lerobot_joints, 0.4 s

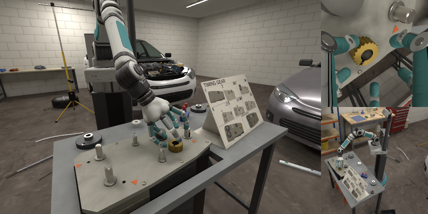R joints -17 53 85 53 39 -69, 663 315 113, 8 55 -83, 69 57 45, 83, tips 0 -49 147, 47 -15 147, 29 40 147, -29 40 147, -48 -16 147. Torso joints 745. Base. Camera 1139 197 385, -93 14 -33, 16 99 -2
{"j1.pos": -16.8, "j2.pos": 52.7, "j3.pos": 84.9, "j4.pos": 53.0, "j5.pos": 39.3, "j6.pos": -69.1, "grip.pos": 52, "thumb_x.pos": 0.0, "thumb_y.pos": -48.9, "thumb_z.pos": 147.0, "index_x.pos": 46.7, "index_y.pos": -15.2, "index_z.pos": 146.9, "middle_x.pos": 29.0, "middle_y.pos": 40.1, "middle_z.pos": 146.7, "ring_x.pos": -29.1, "ring_y.pos": 39.9, "ring_z.pos": 146.8, "little_x.pos": -47.7, "little_y.pos": -15.7, "little_z.pos": 146.5, "t1.pos": 745.5, "forward.pos": 0.0, "left.pos": 0.0, "turn_left.pos": 0.0}

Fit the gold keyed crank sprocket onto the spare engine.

{"j1.pos": -24.7, "j2.pos": 56.3, "j3.pos": 71.7, "j4.pos": 12.1, "j5.pos": 46.9, "j6.pos": -26.8, "grip.pos": 48, "thumb_x.pos": 0.0, "thumb_y.pos": -45.2, "thumb_z.pos": 146.5, "index_x.pos": 44.4, "index_y.pos": -14.8, "index_z.pos": 146.8, "middle_x.pos": 27.3, "middle_y.pos": 38.0, "middle_z.pos": 146.6, "ring_x.pos": -27.3, "ring_y.pos": 37.7, "ring_z.pos": 146.8, "little_x.pos": -44.5, "little_y.pos": -14.2, "little_z.pos": 146.0, "t1.pos": 745.4, "forward.pos": -0.1, "left.pos": 0.1, "turn_left.pos": 0.0}
